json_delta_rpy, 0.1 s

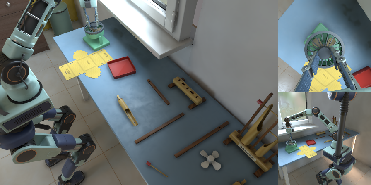R 560 309 871, 1 0 -100, 85 -53 1, 35. Base. Camera 57 -796 1632, 39 49 -78, 78 -62 0

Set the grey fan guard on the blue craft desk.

{"arm": {"position": {"x": -0.5, "y": -0.1, "z": 1.5}, "grip": 0.20}}
